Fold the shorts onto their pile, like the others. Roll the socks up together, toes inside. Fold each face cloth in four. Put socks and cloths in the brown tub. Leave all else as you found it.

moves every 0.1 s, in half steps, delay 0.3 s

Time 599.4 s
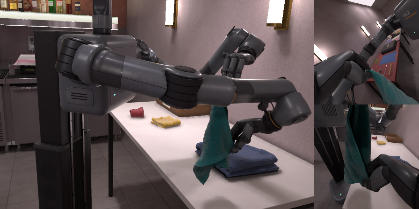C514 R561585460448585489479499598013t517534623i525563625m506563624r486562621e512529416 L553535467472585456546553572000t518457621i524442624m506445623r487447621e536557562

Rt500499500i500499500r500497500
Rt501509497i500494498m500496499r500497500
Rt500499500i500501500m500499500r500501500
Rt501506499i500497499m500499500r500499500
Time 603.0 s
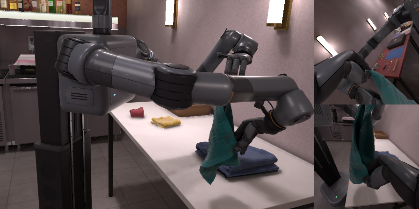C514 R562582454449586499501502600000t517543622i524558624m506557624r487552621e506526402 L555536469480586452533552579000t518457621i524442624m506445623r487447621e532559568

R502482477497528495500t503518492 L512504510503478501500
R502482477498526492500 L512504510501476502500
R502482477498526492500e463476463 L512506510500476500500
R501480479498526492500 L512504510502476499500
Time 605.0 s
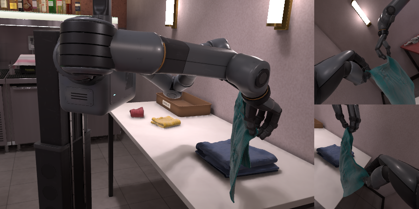C514 R566560434497597525587490549000t516543622i524557625m506557624r487551621e466505372 L571541480521588458460547579000t517457621i524443624m506445623r487447621e520562585

R502480495495524487500 L515504504502478499500
R501482493495524485500 L514504502502480499500i499512496
R501482493495524485500 L516504501500480500500
R502482495495524487500 L516504501500478500500
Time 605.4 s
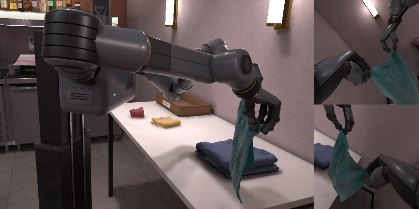C514 R567556432510597521592483535000t516543622i524557625m506557624r487551621e461503371 L575542480526588461449547572000t517457621i524443624m506445623r487447621e520564583

R503482496494524487500 L516504501501478502500t502484493m500504498r500501500
R504482496493524486500 L516504501501478502500i499512495
R504484498495524485500 L517504498500478500500
R504484498495524485500 L517502498502480499500
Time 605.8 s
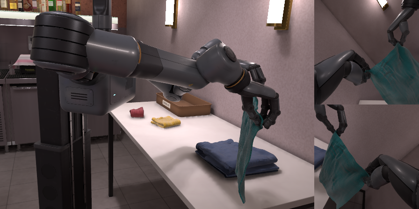C514 R567552431524596514595474519000t515543622i524557625m506558624r487551621e457504370 L578543481532589466438546563000t517457621i524443624m506444623r487447621e521565580

R504484498495524485500 L517504498502480499500
R504484500495524485500 L517502498500478500500
R503484501494522487500 L515504499500480500500
R501490502496514493500 L508502498500488500500
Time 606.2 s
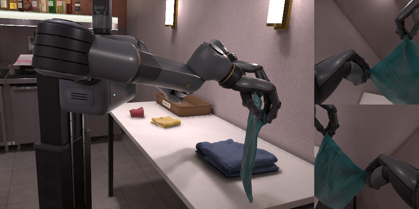C514 R569548429537593503593463501000t515543622i524557625m506558624r487551621e458507369 L583544481537589473427545551000t517457621i524443624m506444623r487448621e523566576

hold
L500500500
hold
hold
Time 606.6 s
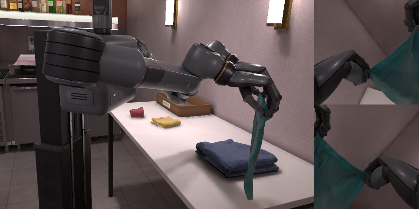C514 R570545429545589494588455489000t515543622i524557625m506558624r487551621e462510370 L586545481540589479421545541000t517457621i524443624m506444623r487448621e525566572

hold
hold
hold
hold
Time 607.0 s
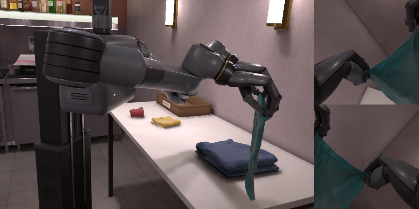C514 R570545429545589494588455488000t515543622i524557625m506558624r487551621e462510370 L586545481540589479421545541000t517457621i524443624m506444623r487448621e525566572

hold
hold
hold
hold
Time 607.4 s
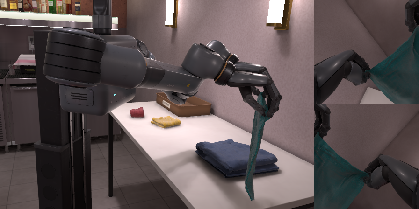C514 R570545429545589494588455488000t515543622i524557625m506558624r487551621e462510370 L586545481540589479421545541000t517457621i524443624m506444623r487448621e525566572

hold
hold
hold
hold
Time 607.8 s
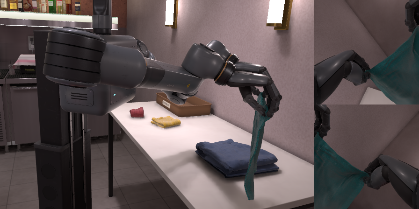C514 R570545429545589494588455488000t515543622i524557625m506558624r487551621e462510370 L586545481540589479421545541000t517457621i524443624m506444623r487448621e525566572

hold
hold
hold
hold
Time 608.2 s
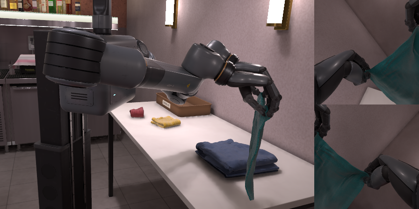C514 R570545429545589494588455488000t515543622i524557625m506558624r487551621e462510370 L586545481540589479421545541000t517457621i524443624m506444623r487448621e525566572

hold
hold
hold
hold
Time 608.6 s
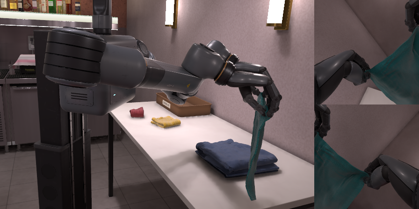C514 R570545429545589494588455488000t515543622i524557625m506558624r487551621e462510370 L586545481540589479421545541000t517457621i524443624m506444623r487448621e525566572

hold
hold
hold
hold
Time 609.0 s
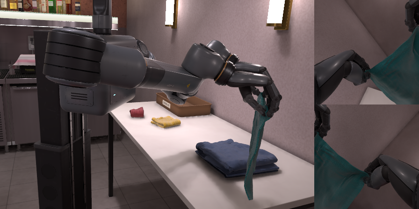C514 R570545429545589494588455488000t515543622i524557625m506558624r487551621e462510370 L586545481540589479421545541000t517457621i524443624m506444623r487448621e525566572

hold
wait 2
B500500501
B499500506
B499500515
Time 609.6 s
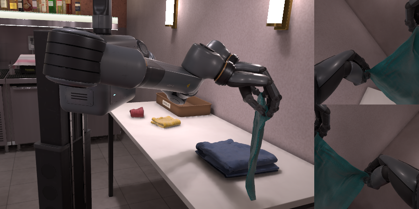C514 R570545429545589494588455488000t515543622i524557625m506558624r487551621e462510370 L586545481540589479421545541000t517457621i524443624m506444623r487448621e525566572

B498500525
R502500504 L500500504 B497500534
R503500505 B496500542
B496500549
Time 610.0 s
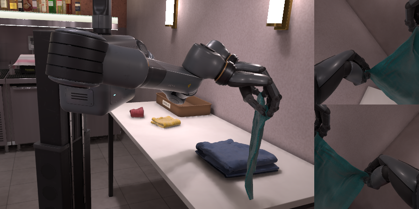C514 R571545431545589495589455490000t515543622i524557625m506558624r487551621e464510370 L586545483540589479420545540000t517457621i524443624m506444623r487448621e524566574

L499498503 B495500555
R498498501e501494502 B495500561
Re501494502 B494500566
R499498503 B494500572
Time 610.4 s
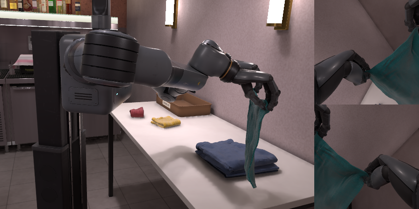C514 R577545449545589500589455501000t515543622i524557625m506558624r487551621e478510375 L585545502543589484416545530000t517457621i524444624m506444623r487448621e513566584

L499500503 B493499576
B493499580
B493499581
L497498499500498500500 B493499582
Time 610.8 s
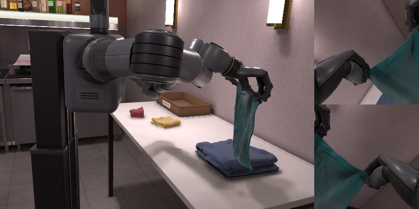C514 R581545477544589509587455518000t515543622i524557625m506558624r487551621e499509385 L579545531545589493412545513000t516457621i524444624m506444623r487448621e492566597

B493499582
B493499581
B493499580
B493499577
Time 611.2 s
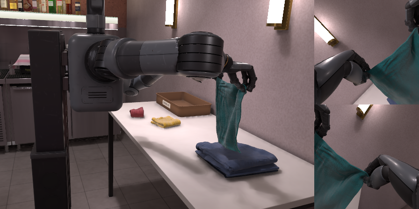C514 R579545513541589520580455539000t516543622i524557625m506558624r487551621e522509404 L564545565545589504411545490000t516457621i524444624m506444623r487448621e463566608

B493499573
B494499569
B495499563
B495499557
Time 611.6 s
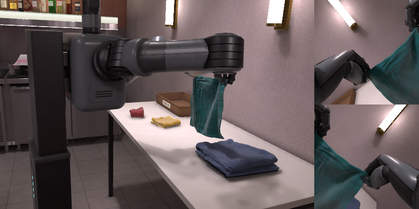C514 R568545547535589529569455557000t516543622i524557625m506557624r487551621e539509428 L541545594543589515416545469000t516457621i524444624m506444623r487448621e433566611

B495500551
R501500497 L501500497 B496500544
L501500497 B497500536
B498500528
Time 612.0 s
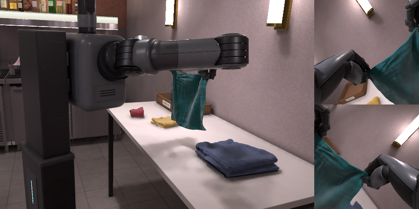C514 R554545572529589535556455569000t516543622i524557625m506557624r487551621e549509449 L518545612539589523424545453000t516457621i524444624m506444623r487448621e409566608

B499500519
B500500510
R503500496 L504500498500502500500
hold
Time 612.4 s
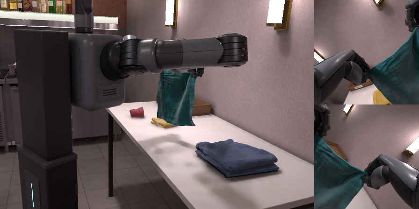C514 R544545584525589538548455575000t516543622i524557625m506557624r487551621e552509462 L504545620536589527430545445000t516457621i524444624m506444623r487448621e395566604

hold
hold
hold
hold
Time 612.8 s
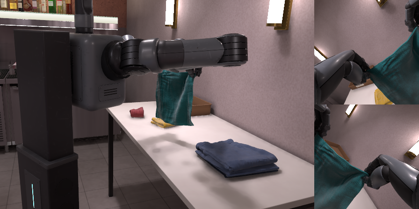C514 R542545586524589539547455576000t516543622i524557625m506557624r487551621e552509464 L501545622536589528430545444000t516457621i524444624m506444623r487448621e393566603

hold
hold
hold
hold
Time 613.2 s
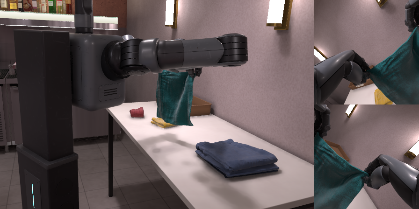C514 R542545586524589539547455576000t516543622i524557625m506557624r487551621e552509464 L501545622536589528430545444000t516457621i524444624m506444623r487448621e393566603

hold
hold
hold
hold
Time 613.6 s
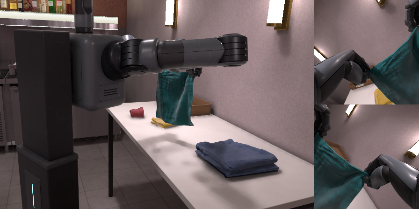C514 R542545586524589539547455576000t516543622i524557625m506557624r487551621e552509464 L501545622536589528430545444000t516457621i524444624m506444623r487448621e393566603

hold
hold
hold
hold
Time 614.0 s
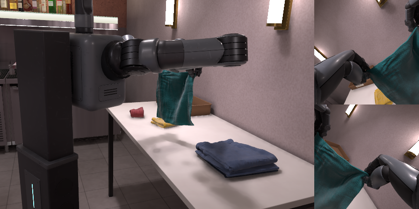C514 R542545586524589539547455576000t516543622i524557625m506557624r487551621e552509464 L501545622536589528430545444000t516457621i524444624m506444623r487448621e393566603

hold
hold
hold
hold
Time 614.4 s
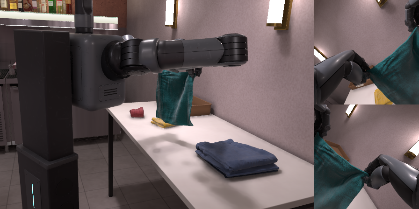C514 R542545586524589539547455576000t516543622i524557625m506557624r487551621e552509464 L501545622536589528430545444000t516457621i524444624m506444623r487448621e393566603

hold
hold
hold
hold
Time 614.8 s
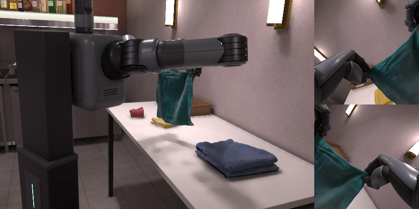C514 R542545586524589539547455576000t516543622i524557625m506557624r487551621e552509464 L501545622536589528430545444000t516457621i524444624m506444623r487448621e393566603

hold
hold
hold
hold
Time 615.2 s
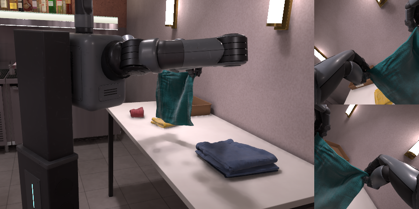C514 R542545586524589539547455576000t516543622i524557625m506557624r487551621e552509464 L501545622536589528430545444000t516457621i524444624m506444623r487448621e393566603

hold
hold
R524514530 L522514531
R547528562498500501500 L546526560499500503500
R554536571 L553534570
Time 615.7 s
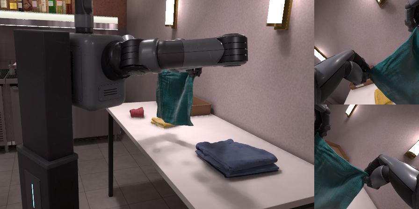C514 R542545586524589539547455576000t516543622i524557625m506557624r487551621e552509464 L501545622536589528430545444000t516457621i524444624m506444623r487448621e393566603

R551538566498498501500 L548536565
R541536551498498501500e500516545 L539534552500498500500
R531532538 L531530538498498501500
R521530528500500500500 L520530526
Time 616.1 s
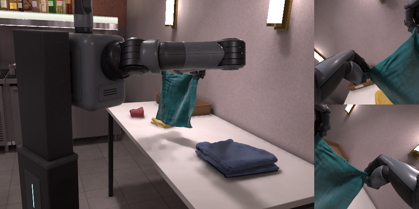C514 R548548594523590538547456576000t516543622i524557625m506557624r487551621e554513472 L507548630535590527430544444000t516457621i524444624m506444623r487448621e397565604

R513536518499500503500 L513534518501500502500
R507536510497500504500 L507536510499500503500
R501536502496500502500 L501536502497500504500
R496534497496500502500 L496534496496500504500
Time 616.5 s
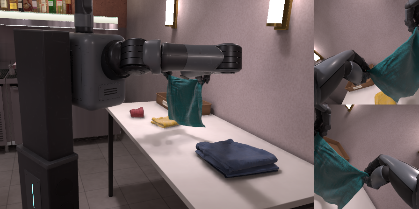C514 R557557606522590536546457578000t516543622i524557625m506557624r487551621e554517480 L516557641533591526430542443000t516457621i524444624m506444623r487448621e402564604

R495534494495500503500 L495532494496500504500
R494530492 L494532492497500504500
R493530490496500502500 L493532490497500504500
R488528486496500502500e501500497 L489528488
